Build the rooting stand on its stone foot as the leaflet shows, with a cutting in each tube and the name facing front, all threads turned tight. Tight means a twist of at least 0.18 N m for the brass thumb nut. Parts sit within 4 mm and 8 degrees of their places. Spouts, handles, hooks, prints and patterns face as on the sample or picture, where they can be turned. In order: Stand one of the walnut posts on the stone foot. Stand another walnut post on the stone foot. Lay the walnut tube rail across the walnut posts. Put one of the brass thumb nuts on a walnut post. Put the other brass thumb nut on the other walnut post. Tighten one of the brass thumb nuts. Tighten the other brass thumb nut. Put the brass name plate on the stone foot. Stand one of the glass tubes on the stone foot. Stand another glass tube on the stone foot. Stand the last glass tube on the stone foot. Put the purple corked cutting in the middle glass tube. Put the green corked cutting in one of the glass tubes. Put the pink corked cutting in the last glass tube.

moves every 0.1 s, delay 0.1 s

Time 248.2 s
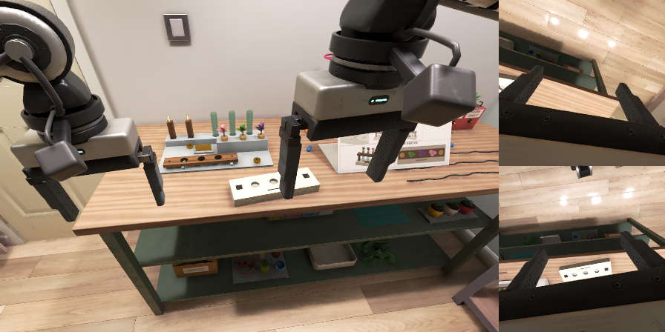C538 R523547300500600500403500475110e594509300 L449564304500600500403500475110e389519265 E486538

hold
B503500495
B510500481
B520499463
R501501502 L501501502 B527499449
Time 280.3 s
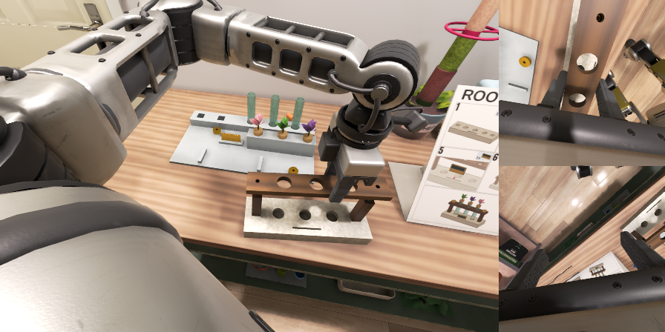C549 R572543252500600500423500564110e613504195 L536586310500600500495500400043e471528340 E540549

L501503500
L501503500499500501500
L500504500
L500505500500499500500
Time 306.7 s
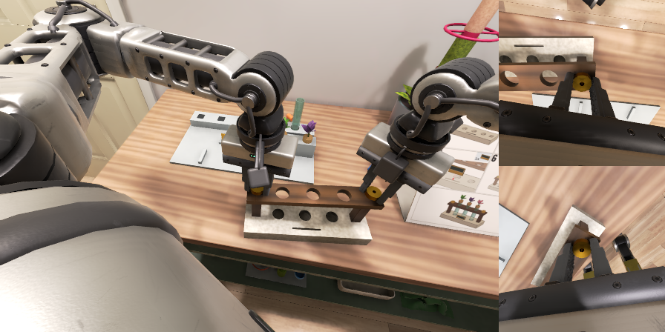C549 R557589309500600500552500414025e592514250 L502590312499600499411500546026e434533338 E540549

R500501499500549500500 L500501499500551500500
R500501499500549500500 L500500499500551499500
R500501500499547500500 L500500500499550499500
R500501500499541500500 L500501500499543500500
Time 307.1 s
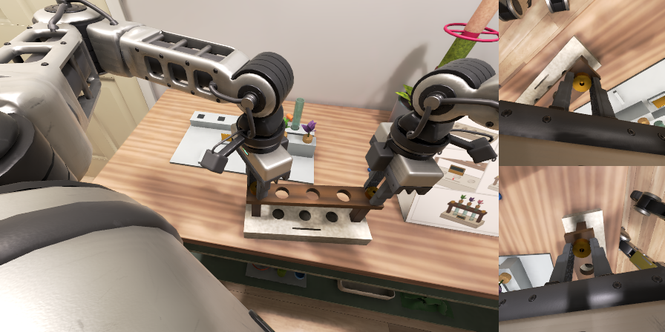C549 R557589309500600500480500402025e591511250 L501590312500600500469500595026e434532338 E540549

R500501500500532500500 L501501499499533500500e499497501
R500501499500518500500e497495500 L501500499499519500500
hold
R500501500
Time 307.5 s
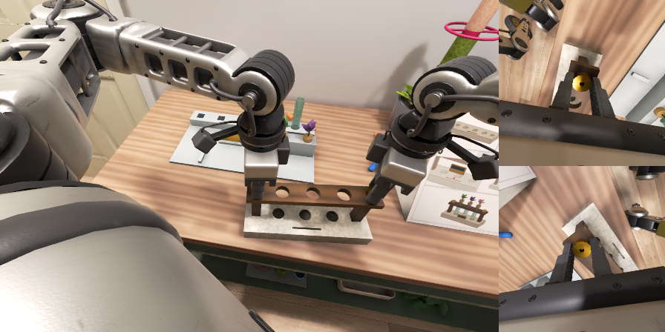C549 R557589309500600500451501413025e590509250 L502589312499600500500500600026e435531338 E540549

hold
R500501500500500500510 L500500499499500499510
L500500499499500499509
hold
L500500501
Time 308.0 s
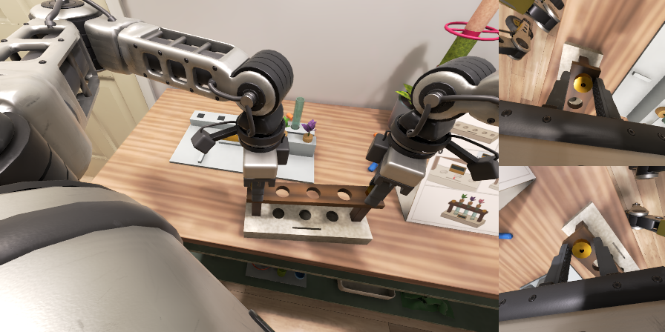C549 R557589309501600500451500413035e590509250 L501589312500600500500500600035e434531338 E540549

R500500500500498500500 L500500501500498500500
R500499500500492500500 L500500500500492500500
R500499500500483500500 L500499500500483500500
R500499500500467500500 L500499500500467501500
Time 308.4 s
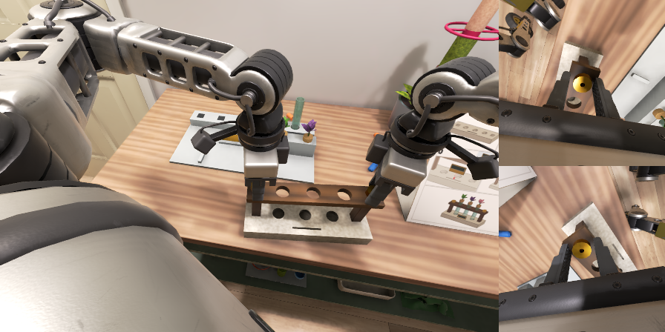C549 R557589309501600500456500410035e590509250 L501589312500600500495500600035e434531338 E540549

R500500500500453500500 L500500500500453501500
R500500500500447500500 L500501500500447500500
R500500500500446500500 L500500500500446500500e498499500
R500500500500445500500 L500500500500446500500
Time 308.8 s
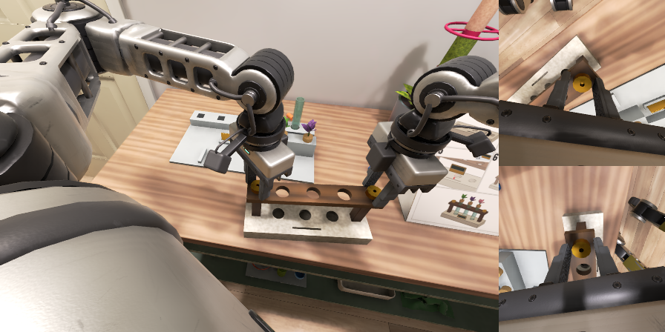C549 R557589309500600500529500404035e592513250 L501589312500600499428500570035e434531338 E540549

R501500500500445500500 L500500500500445500500
R500500500500446500500 L500500500500445501500
R500500500500446500500 L500500500501446501500e502499501
R500500500500446500500 L500500500501446500500
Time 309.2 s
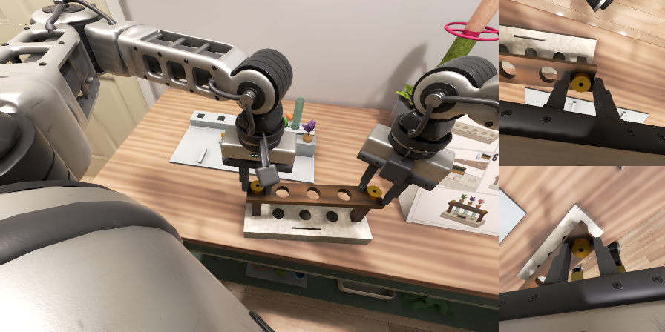C549 R557589309500600500585500448035e593516250 L501589312499600499400500504035e434532338 E540549

R500500500500446500500 L500500500500446500500
R500500500500445500500 L500500500500445500500
R500500500500445500500e501502500 L500500500500445500500e500499500
R500500500500446500500 L500500500500446500500
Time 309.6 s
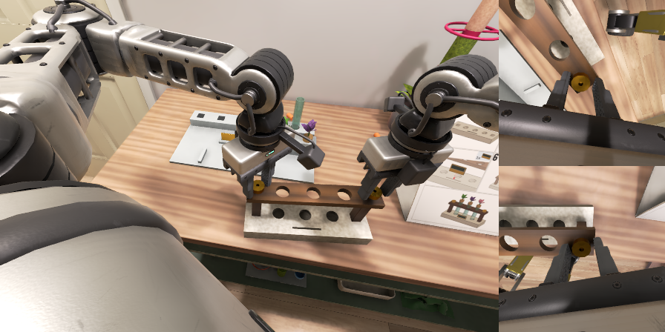C549 R557589309501600500596500528035e594518249 L501589312499600499430499429035e434532338 E540549

R500500500500446500500 L500500500500446500500
R500501500500446500500 L500501500500446501500
R500500500500446501500 L500500500501445501500
R500500500500445500500 L500500500501445500500e501498500
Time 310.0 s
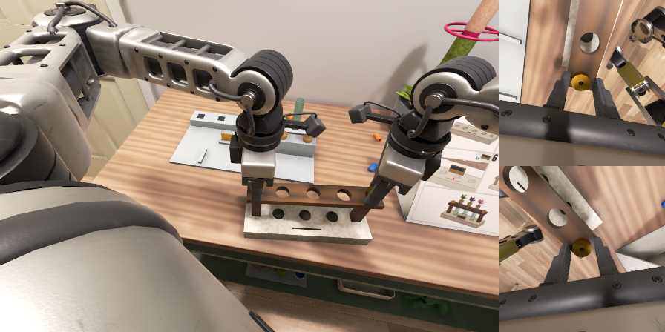C549 R557589309501600500544500590035e594520249 L501589312499600499505499400035e434533338 E540549

R501500500500445500500 L500500500500446500500
R500500500500446500500 L500500500500446500500
R500500501500446500500 L500500500500446500500
R499500500500445500500e500500500 L500500500500446500500
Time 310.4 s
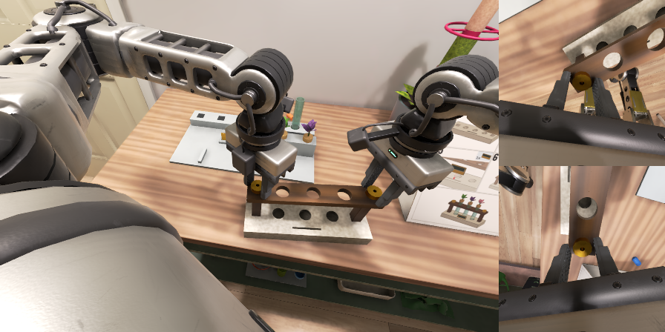C549 R557589309500600500454500589035e595523249 L501589312500600499584500445035e434533338 E540549

R499500500500446500500 L500500500500445501500
R500500500500446500500 L500500500500445501500
R501501500500447500500 L500500500500447501500e502500500
R500500500500455500500 L500500500501455500500
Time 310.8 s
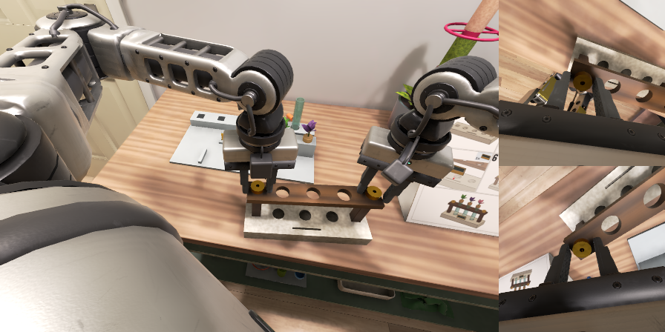C549 R557589309500600500403500525035e595524249 L501589312500600499597501525035e434534338 E540549

R500500500500466500500 L500500500501466500500
R500500500500481500500 L500500500500481500500
hold
hold
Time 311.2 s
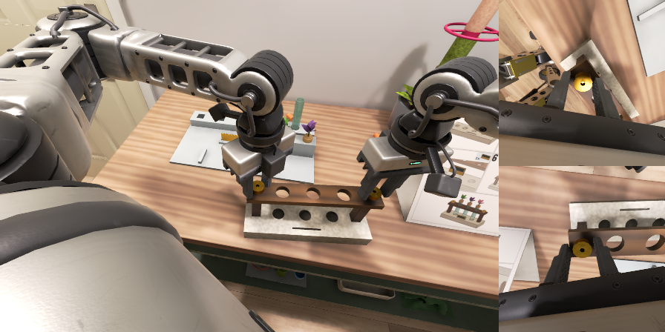C549 R557589309500600500401500483035e595524249 L502589312500600500578500563035e434534338 E540549

R500500500500500500487 L500500500500500500487
hold
hold
hold
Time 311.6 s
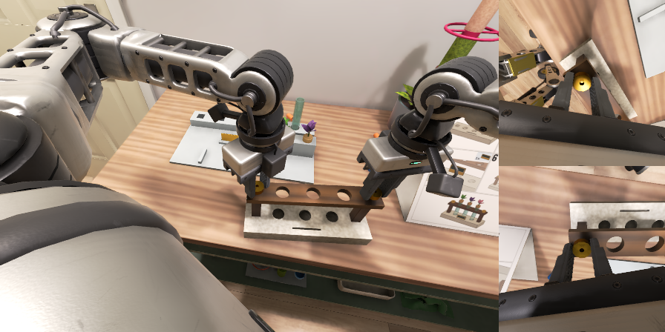C549 R557589309500600500401500483026e595524249 L502589312500600500578500563026e434534338 E540549

R500500500500502500500 L500500500500502500500
R500501500500508500495 L500501500500508500494
R500502500500517500500 L500502500500517500500
R500502500500533500500 L500502500500533500500
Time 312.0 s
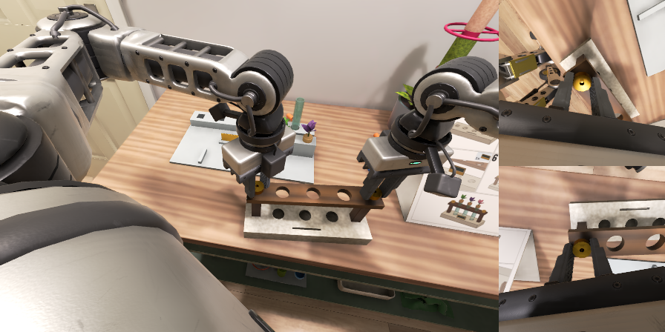C549 R557589309500600500400500492026e595524249 L502589312500600500583500556026e434534338 E540549

R500502500500547500500 L500502500499548500500e501498500
R500502500500553500500 L500502500499554500500
R500502500500555500500e498495502 L500502500499555499500
R500502500500555500500 L500502499499555499500
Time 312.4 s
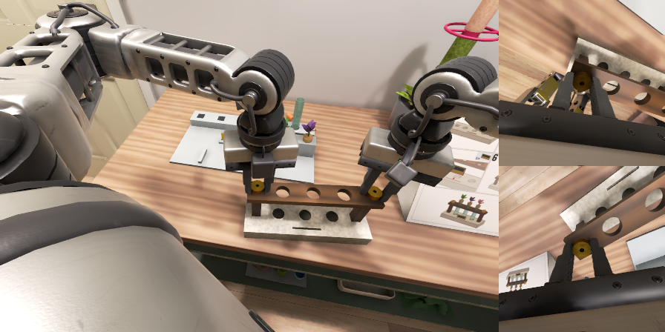C549 R557589309500600500419500559026e595523249 L502589312499600500599501488026e434533338 E540549

R500502500500555500500 L500502499499555499500
R501501500500554500500 L500502499499555500500
R501501500500554500500 L500502499499555500500e501498500
R501501500500555500500 L500501499499555499500
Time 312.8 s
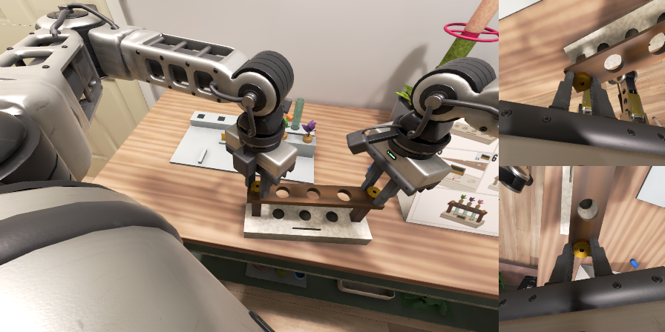C549 R557589309500600500489500599026e595522249 L501589312499600500558501419026e435533338 E540549

R500501500500555500500 L500501499499555499500
R500501500500554500500 L500501499499555500500
R500501500499554500500e497493501 L500501499498555500500e499497499
R500501500499555500500 L500501499498555500500
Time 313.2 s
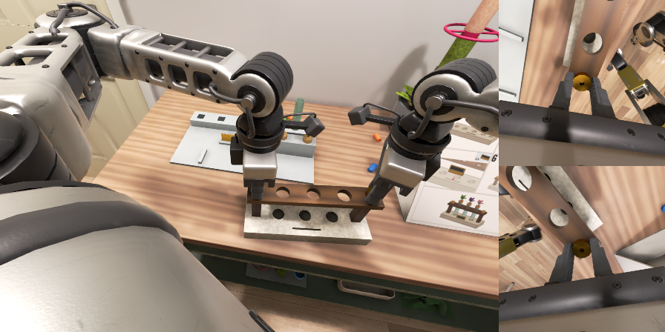C549 R557589309500600500558500581026e595521249 L501590312500600501489501401026e435533338 E540549

R500501500500555499500 L500501499498554500500
R500501500500554499500 L500501499499554500500
R501501500500554500500 L500501499499554500500
R501501500500555500500 L500501499499555501500e501497501
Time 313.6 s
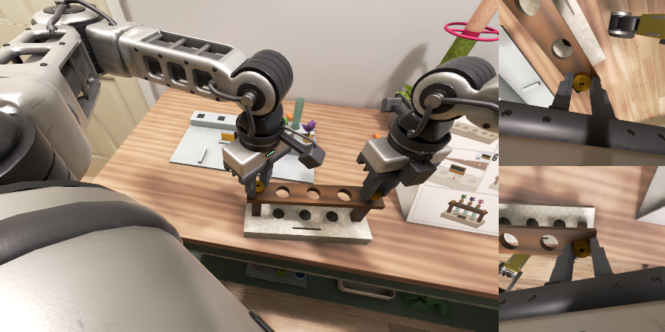C549 R557589309500600500600500501026e594518250 L502589312500600500413500450026e434533338 E540549

R500501500500555500500 L500501499499555501500
R500501500499554500500 L500501499499554500500
R500501500499554500500 L499501499499554500500
R500501499500554500500e497492501 L500501500499555500500
